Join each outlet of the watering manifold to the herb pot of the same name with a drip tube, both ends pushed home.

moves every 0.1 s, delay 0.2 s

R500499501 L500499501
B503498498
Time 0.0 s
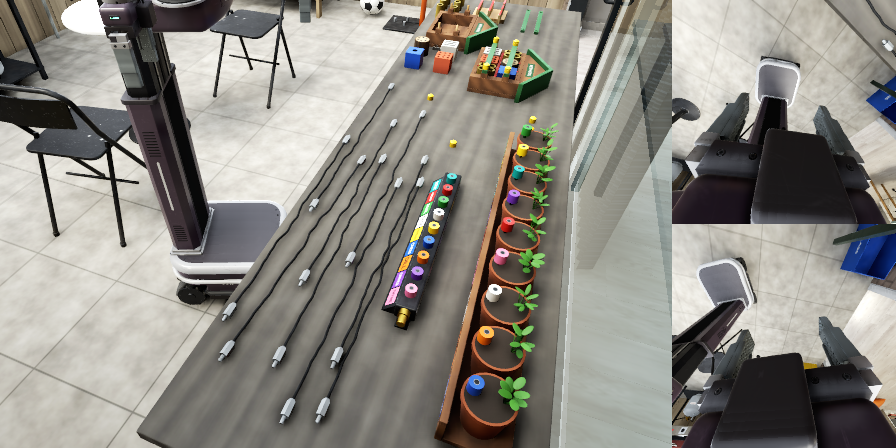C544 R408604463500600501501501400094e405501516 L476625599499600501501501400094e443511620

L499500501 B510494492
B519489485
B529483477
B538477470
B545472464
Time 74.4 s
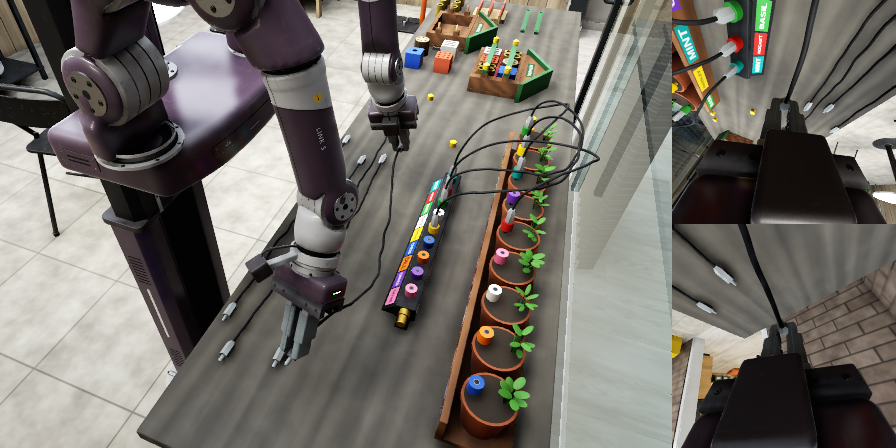C544 R482652346478589460573488433012e472535380 L534652478527593523405521525012e500531471

R506468508508513492500 L499468496480499499500
R507468509509513491500 L499467495480499499500
R509468510509513490500 L499468495481499499500
R512469510508513490500 L500469494481498499500
R517473511508513489500e491490503 L502472492481496499500e495485512
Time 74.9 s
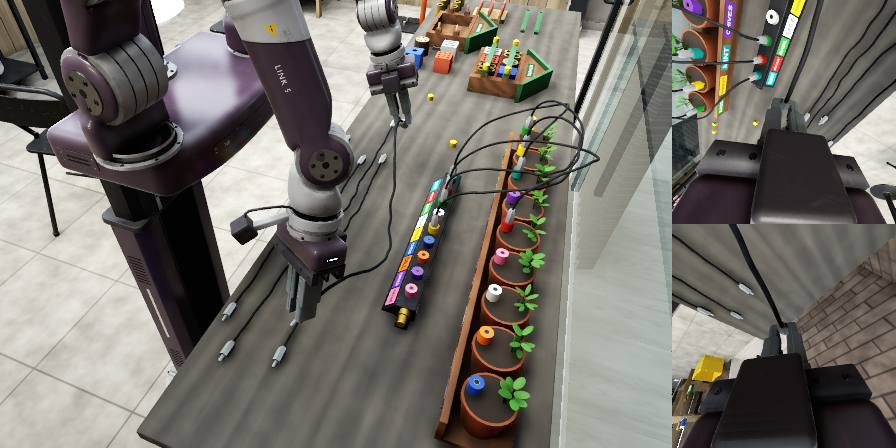C544 R486635351486597478554489416012e463518380 L533635475530595490406531513012e487518485

R522476512508513487500e485489506 L504475490481494499500e500487509
R529480514507513486500e490495504 L506480488483493500500e504491506
R534485515506512485500 L507485487484492501500
R540490516504512485500e498499503 L508490485486490502500e510499501
R545495517503512484500e502503504 L510494483487488502500e513501498
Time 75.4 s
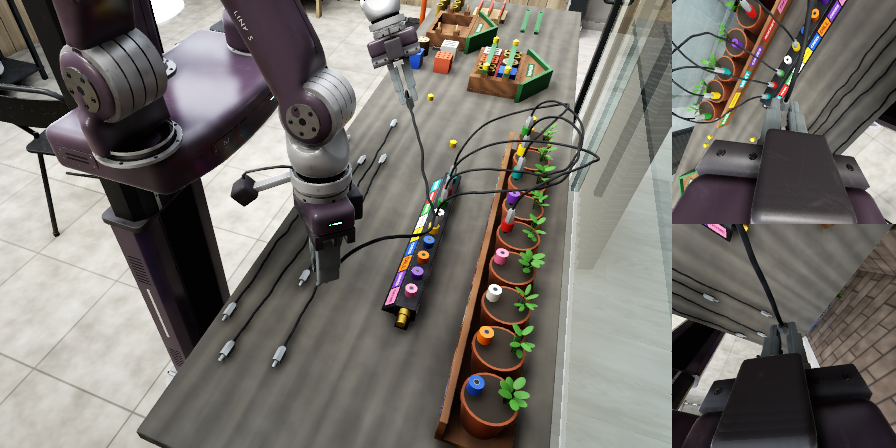C544 R496621357503600492530492405012e455510383 L535621470534586462406534494012e483510491

R550501518502511483500 L511500481489487503500e514505495
R554506518502510483500 L512506480491486504500e514509492
R555510517501509484500e527514504 L513510480492486504500
R553512517500509485500e530514506 L512513480494486504500
R546512515499508486500e528515506 L511512483496488504500
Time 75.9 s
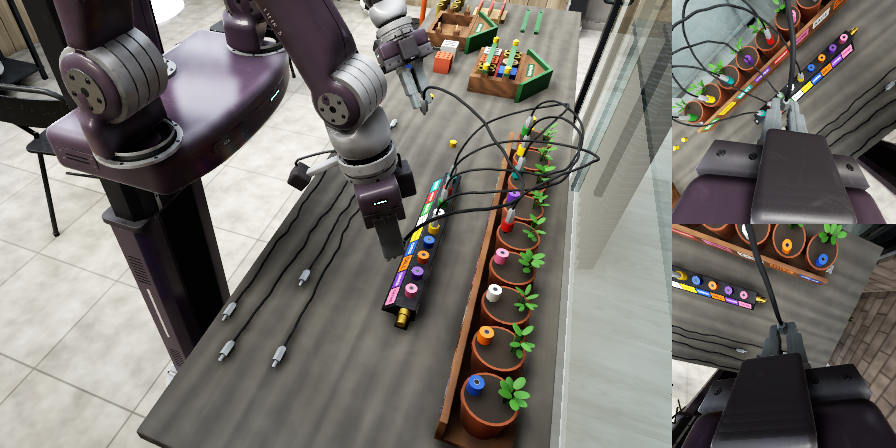C544 R520620366529596494508491401012e460513387 L541620461539579452409526467012e490512489

R539510513499506488500 L508511486496490504500
R536508512499505489500 L506510487496490503500
R540513514499506489500 L508516486496489503500
R545517516499508487500 L510522484495487504500
R541521514500508487500 L510530485494488503500
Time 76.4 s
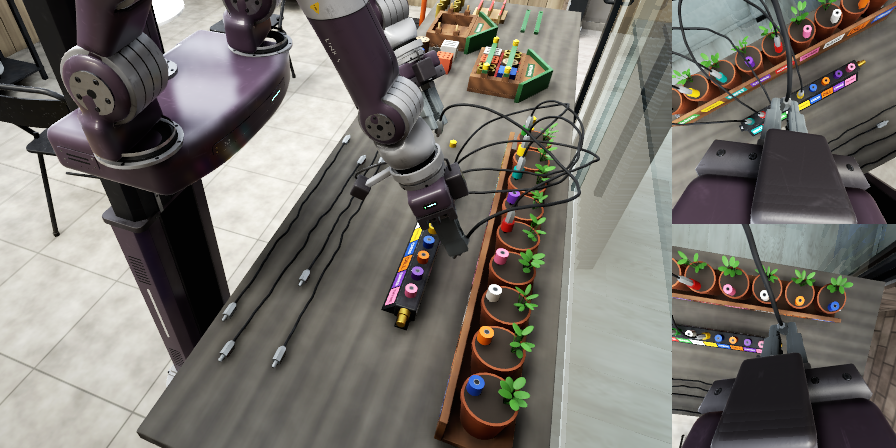C544 R543627373548587488493491401012e475520389 L547627452544577454417515446012e496518483

R532522511501507488500 L507536489493490502500
R520521507501506490500 L503537493494493501500
R510520504501505492500 L500537496495495500500
R503520502502504494500 L499537498495496499500
R500520501502503495500 L498537500495497498500
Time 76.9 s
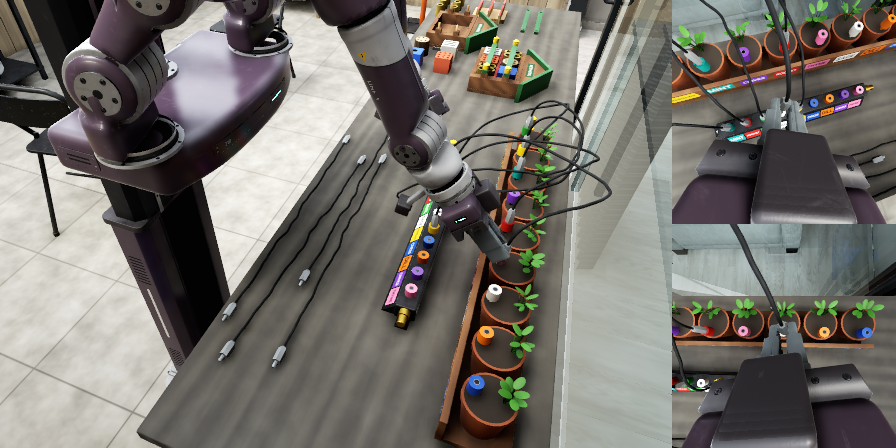C544 R561638379562576481478494403012e488535394 L552643446548575455428504430012e505533476

R500518500502503495500 L498533500496498498500
R500514500502502496500 L498528500497498499500
R499508500 L498517501
L498506501
hold
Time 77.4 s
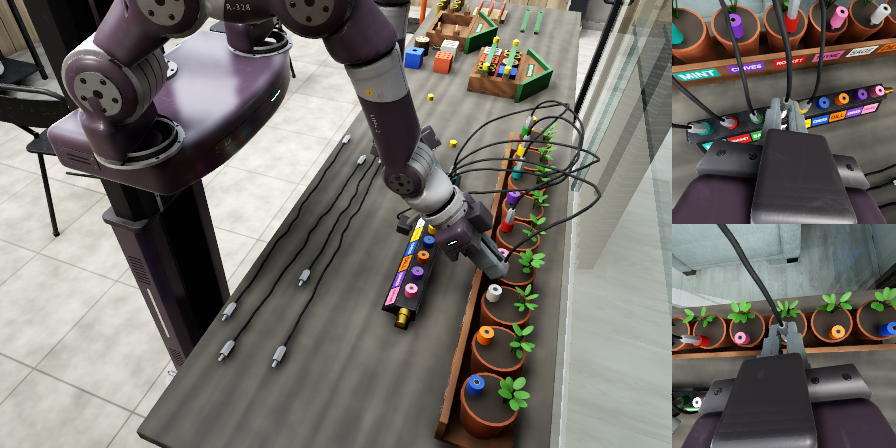C544 R563648379567571480472499404012e491544394 L552662445552570452432500426012e513552474

hold
hold
hold
L500499500499500500500
L500499500
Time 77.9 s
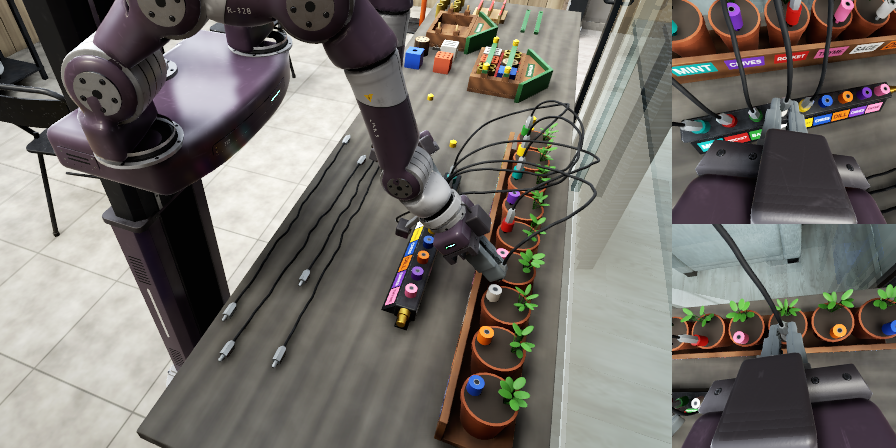C544 R562649379568571480472500404012e492545394 L552663445553570452433500426012e514554474

hold
hold
R499505500 L499505500
R499510500 L498510499
R499510500 L498510499
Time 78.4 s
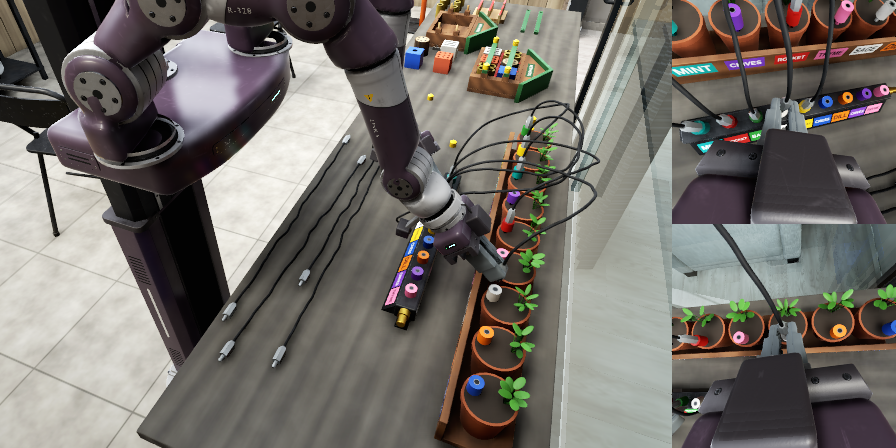C544 R563649379568571480472500404012e492545394 L552663445553570451433499426012e514554475

R499508499 L499507500
R499506500 L499506500
R498505500 L499506500
R498503500
hold
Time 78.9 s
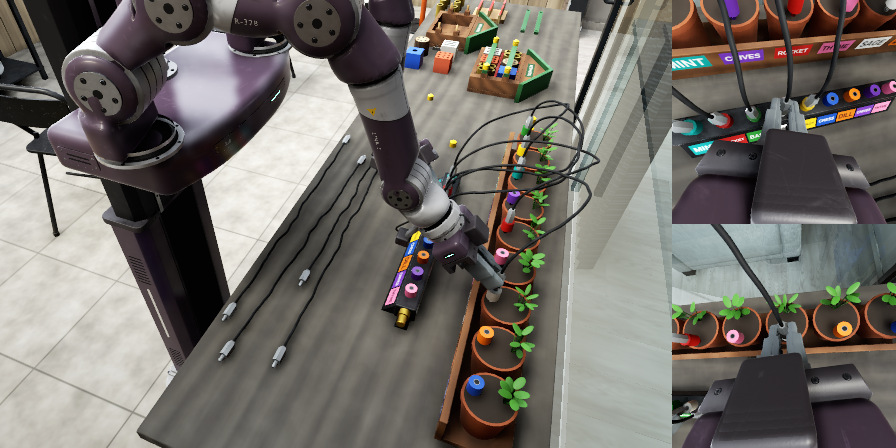C544 R563654379568571480472500404012e493550394 L552669445553570451433499426013e515559474

L499501500
R499501500
L499502500
R499504500 L499504500
R499506500 L499506500
R499508500 L499507500
R498510500 L499508500
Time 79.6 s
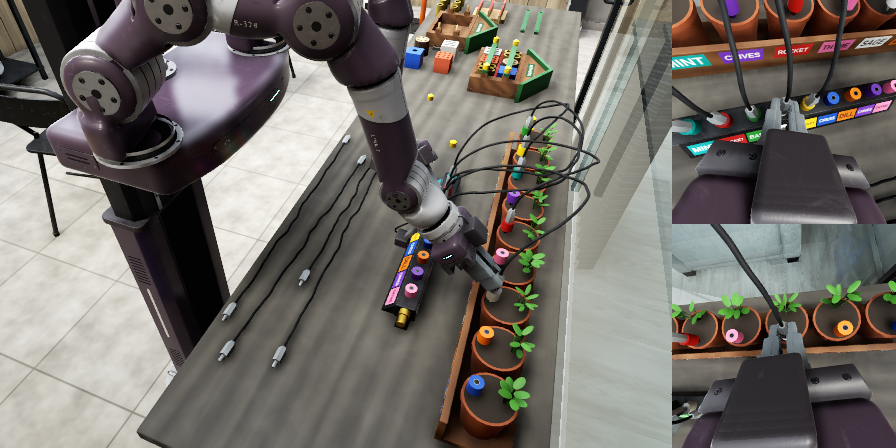C544 R563655379568570480472500404012e494551394 L552669445553569451433499426012e515560474

R498511500 L499510500
R498513500 L499512500
R498515500 L499513500
R499517500 L499514500
R499518500 L499516500
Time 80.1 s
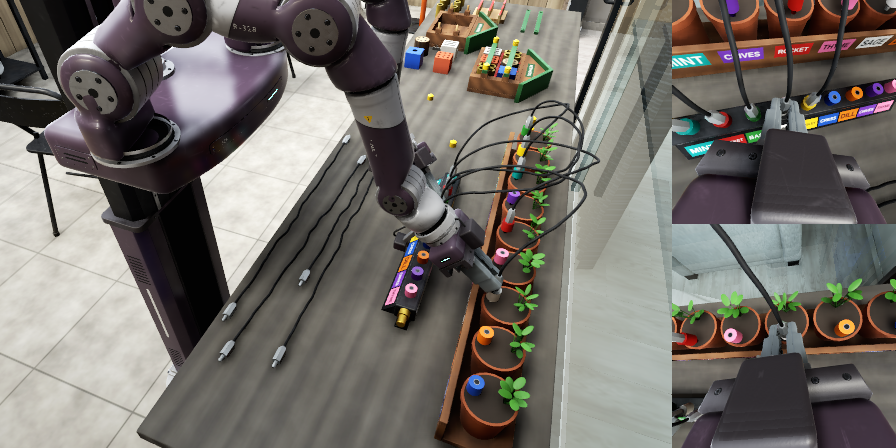C544 R562656379570568479472500404012e494553394 L552670445555567450433500426012e516563474

R498517500 L499515500
R498515500501500504500 L499512500
R498513500 L499511500
R499509500 L499508500
R499505500 L499504500
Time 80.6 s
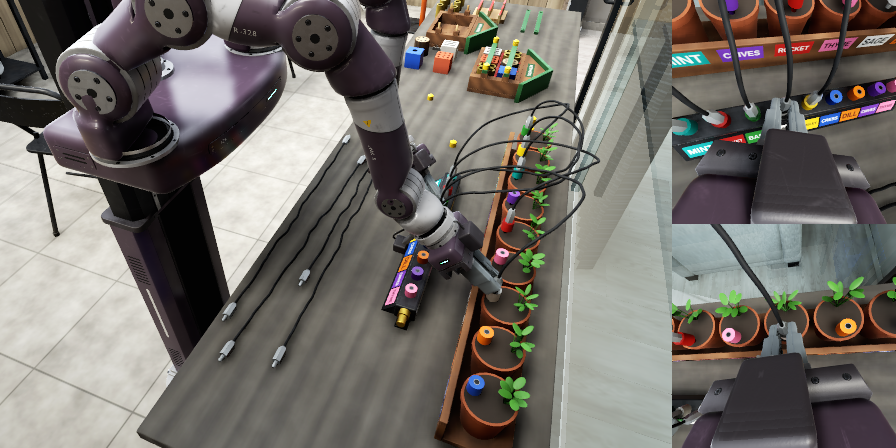C544 R562657379570568479472500404012e494554394 L552671445555567450433500426012e516564474

R499501500 L499501500
R499498500 L499498500
R499497500
hold
L499498500
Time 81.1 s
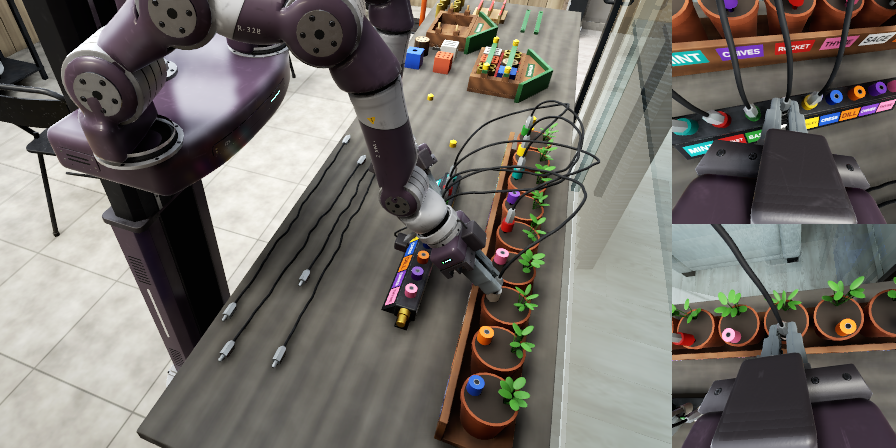C544 R563657379568570480472500404012e494552394 L552671445553569451433499426012e516562474

hold
R498498500
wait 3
R498499500500500500512 L499498500500500500512
hold
R497499500 L497498501
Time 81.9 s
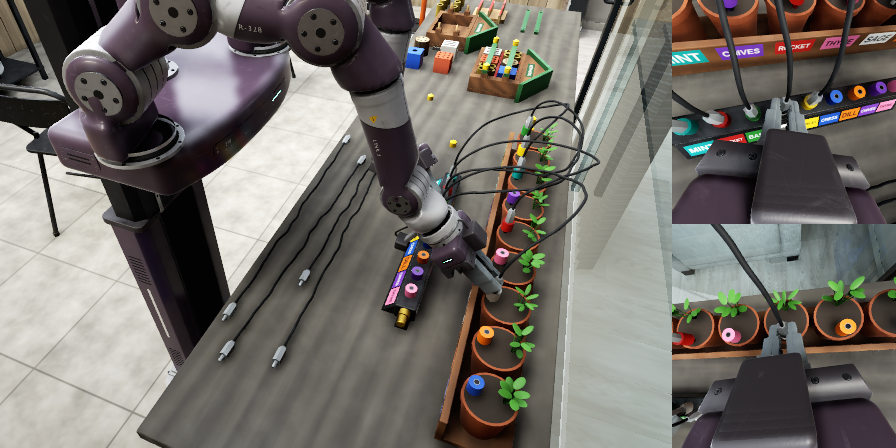C544 R563657379568571480472500404018e494552394 L552671445552570451433499426013e516562474

R493491502 L494491505501500500500
R486479504499499502500 L489481510502501500500
R477467507498497504500 L484472514504503501500
R470460509497496505500 L481468516506504501500
R467457510497495507500 L483469514508504501500
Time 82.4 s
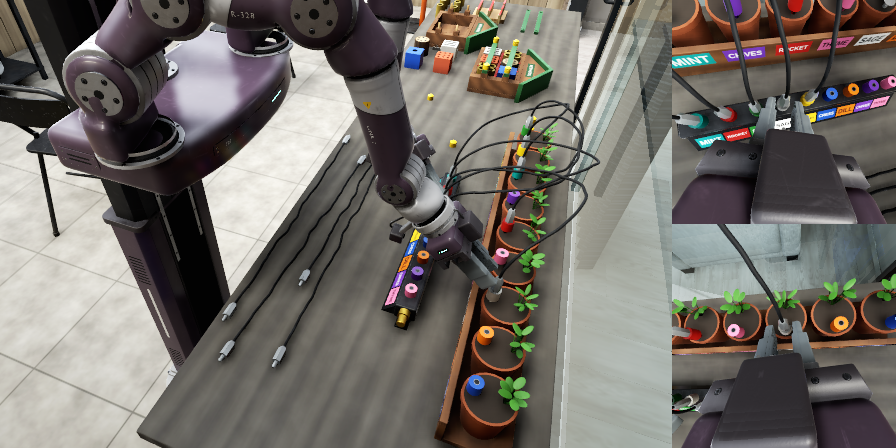C544 R559651380566572480473498404024e492547394 L550665447552571452432501427024e514557475

R467457510497493509500 L487473511509505502500
R465461509498491509500 L490476511511507504500
R461467507500490507500 L491478514512510505500
R460480505504489504500 L492483516512511506500
R461492503507488502500 L494488518512512506500
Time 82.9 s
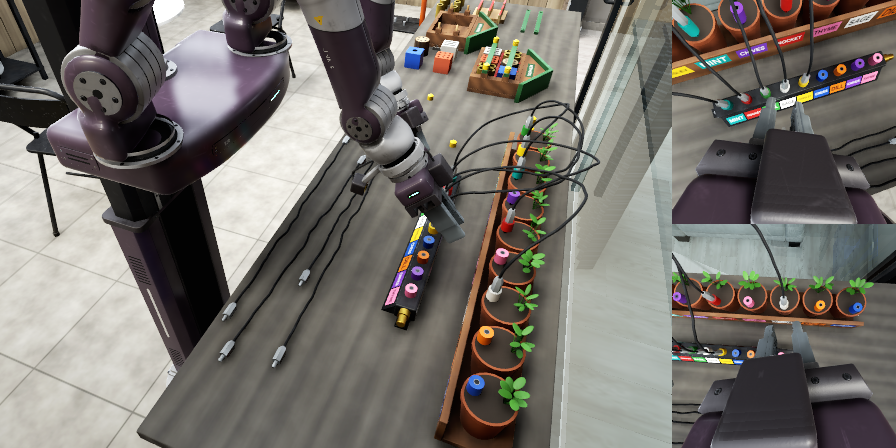C544 R542629385559579484486491401024e477523397 L542650455544580460425509435024e507538479

R461501501508487501500 L496492520513513507500
R462504502508487502500 L497493522513513507500
R463506503507486503500 L497495523514512507500
R463508503505486504511 L497497523514512506511
R465510503502487506500 L497498523515512506500
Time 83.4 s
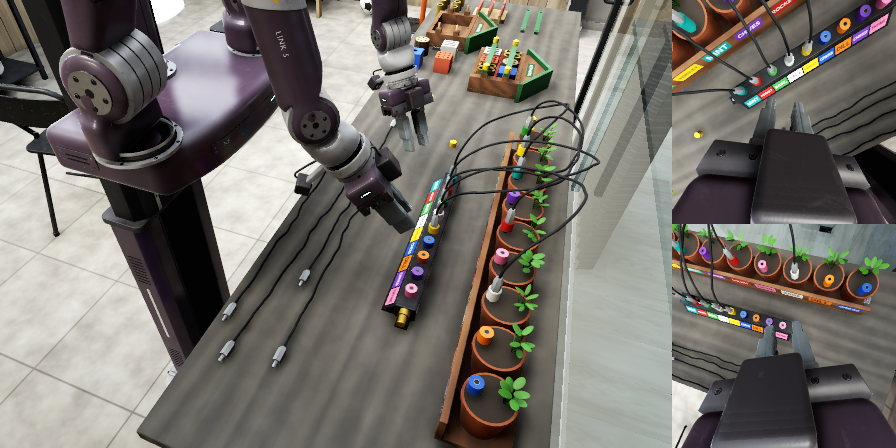C544 R522626386558581507508503400024e465514390 L540645465526592471411511456024e506526483

R467511502500487508500 L496499525515512505500
R470513502497487510500 L497502525515511504500
R472515501494487511500 L498504525516510503500
R476517501491488511500 L498505523516509503500
R481517501490489511500 L498506522514508502500
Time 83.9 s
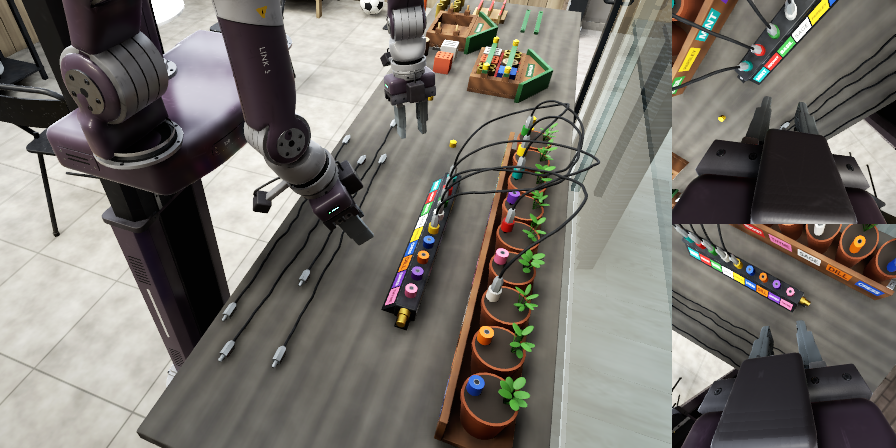C544 R505632387544588519531506405035e463514383 L539645478513599492403511478035e513520484

R485516502489490512500 L498508520513508501500
R487515501488491512500 L499508518512507500500
R490515501487491511500 L498508517511506499500
R492515500487492511500 L498508516511505499500
R492514500487492511500 L499508515511505499500
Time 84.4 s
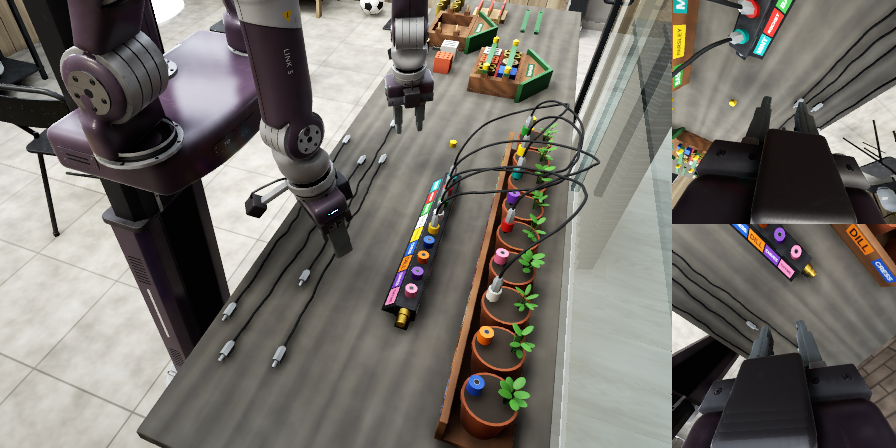C544 R497641387521597507549496413035e468516387 L538648488510598514401511495035e517523482

R492514500487492511500 L499508515510505499500
R492514500487491511500 L499508515510505499500
R492514500487491511500 L499508515510505499500
R493513500487492511500 L499508515510505500500
R493513500487492511500 L499508515510505500500
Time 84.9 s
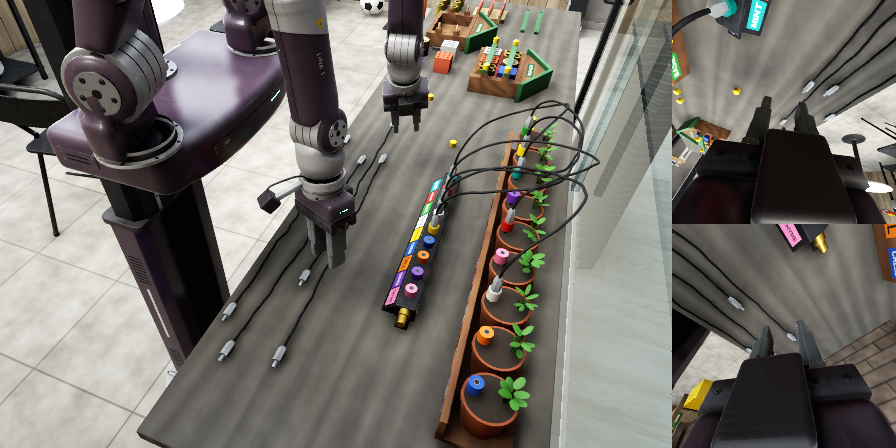C544 R493649387502599485564488424035e474523396 L538653496514594531401512507035e518530480

R493513500488491511500 L499508515511505499500
R493513500488491511500 L499507515511506499500
R493512500488491511500 L498507515510506499500
R493512500488491511500 L499507515510505499500
R493513500488491512500 L499508514510505500500
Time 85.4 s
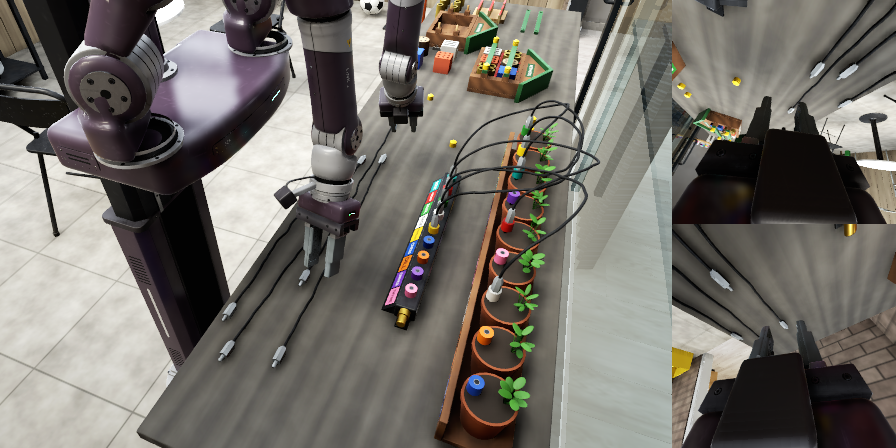C544 R490656387486592462578486439035e483534406 L538658504518587546402510519035e521538478

R494514500488491512500 L499509513510506500500
R495518499490491511500 L499513512511506500500
R495522499491491511500 L499519509511506500500
R497523499493492510500 L498521505510505501500
R498522499496493508500 L499521502509505501500
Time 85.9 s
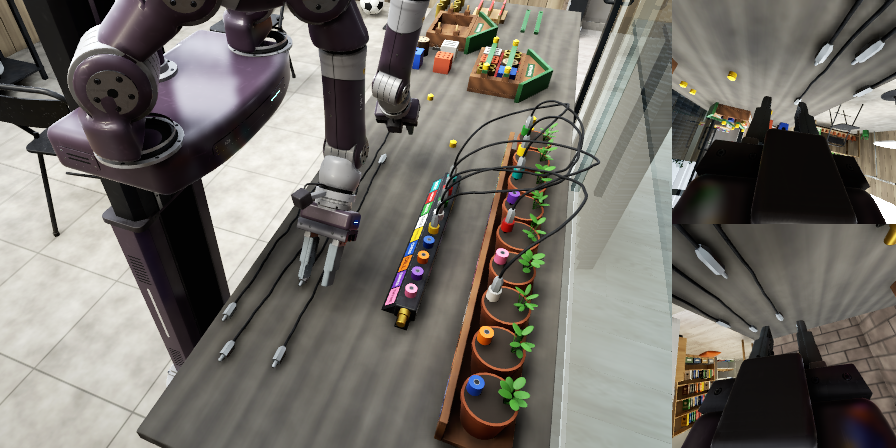C544 R487664387476577441589493455035e490549417 L538664512523577559405505530035e525548476

R498515499498496504500 L499514500506503501500
R498506499499498501500
hold
L498499500
hold
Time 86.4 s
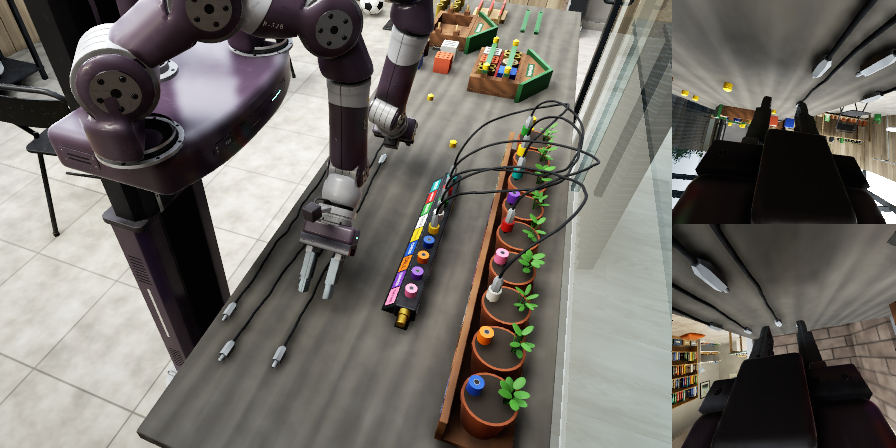C544 R487672386474570434593500463035e493563422 L538671513525571566406500535035e527561472

hold
hold
R500499499
R499499499
hold
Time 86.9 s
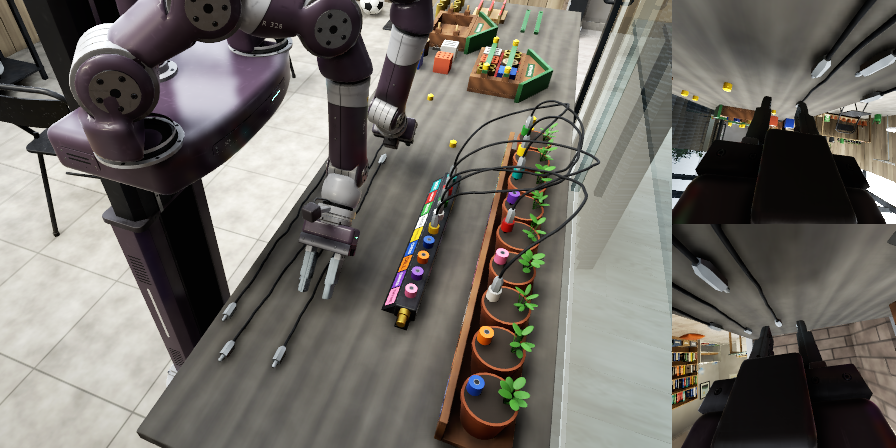C544 R487672386474571434593500463035e493562422 L538671513525571566406500535035e527562472

hold
hold
B497505500
B491517500
B484532500
B478542500
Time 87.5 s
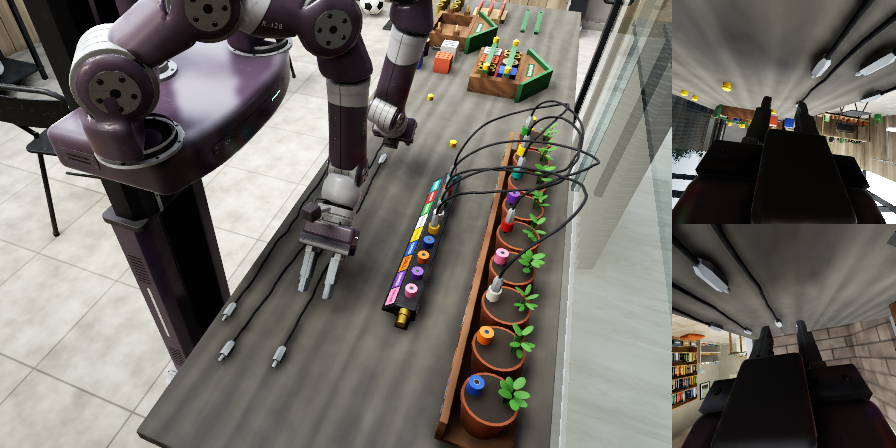C544 R486673387474571435593500463035e493562422 L538671513525571566406500535035e527561473

B475546501
B477544501
B482535500
B489521500
R500502493 L500498493501501500500
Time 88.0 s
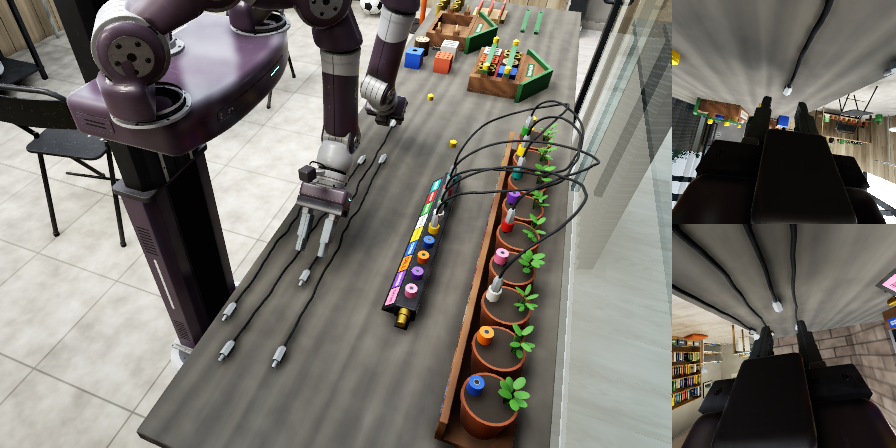C544 R484672414475570434593499463035e490562446 L535672540525571566406500535035e524561496

hold
hold
hold
hold
hold
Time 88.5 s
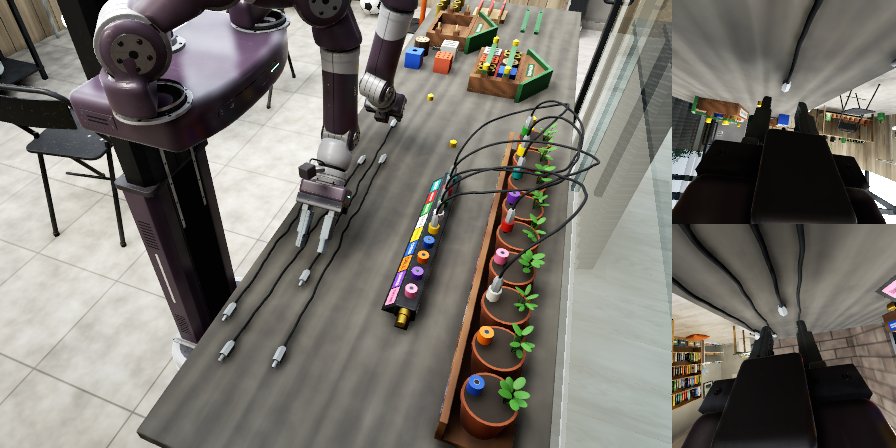C544 R484673415474571435593500463035e490562451 L535671541525571566407500536035e524562501

hold
hold
hold
hold
R495507490500500500489 L502507509500500500489
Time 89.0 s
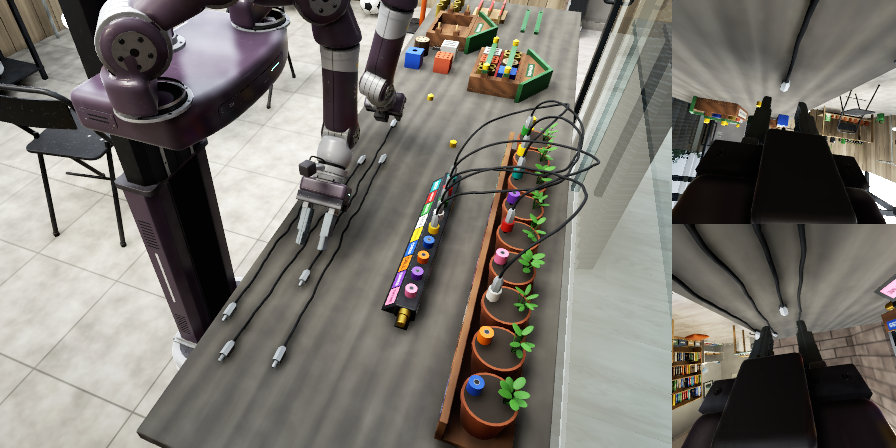C544 R484672416474571434593500463035e490562451 L535671542525571566407500536035e524562502

R492514481 L506514518
R492518479 L507517519500501500500
R493518483 L505517515
R494517488 L502516510
R495514492 L501514506
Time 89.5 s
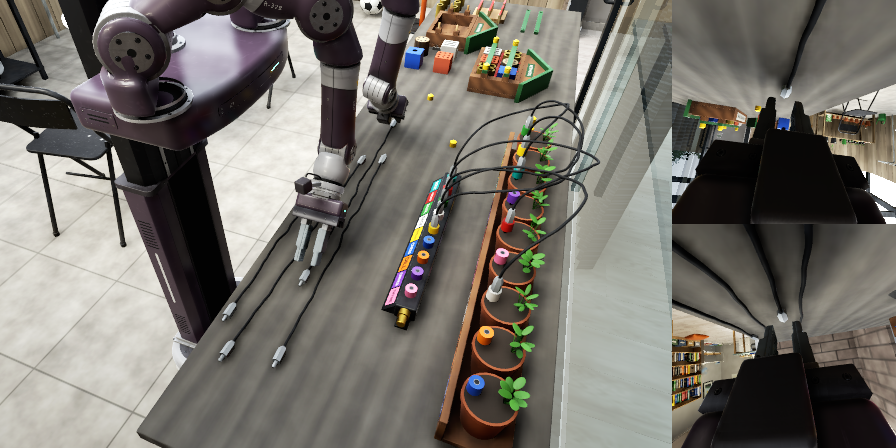C544 R481678409474571434593500463024e491567447 L537677549525571566407499536024e526567508

R497508496500500500500 L500508503
hold
hold
R499499500500500500475 L499499499500500500475
hold
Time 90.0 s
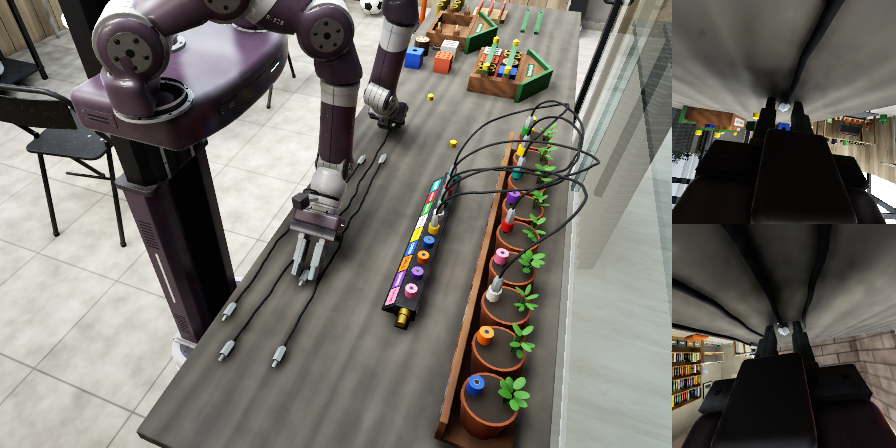C544 R480683406474571434593500463024e492573444 L538683552526571566407500537024e526573512

hold
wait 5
L498498500
R498500500
hold
hold
